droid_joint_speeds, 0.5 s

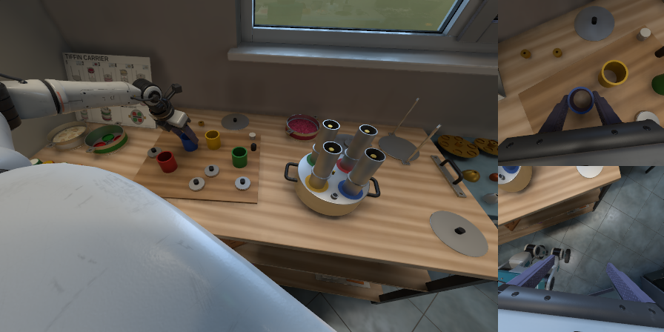R joints 18 108 8 132 -59 98 -138, 269 -349 305, 0 0 -100, 0 -100 0, 128. L joints 74 86 -95 84 -94 48 12, 465 594 58, 36 7 -93, 18 -98 0, 58. Torso joints 370. Base. Head 36 49. Camera 133 46 557, 53 39 -75, 59 -81 0

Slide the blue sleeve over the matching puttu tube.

[0.01, -0.01, -0.01, 0.00, 0.00, 0.00, 0.00, 0.00, 0.05, 0.04, 0.06, 0.05, -0.01, 0.11, 0.01, 0.62, 0.000, 0.000, 0.000, 0.000, 0.00, 0.00]
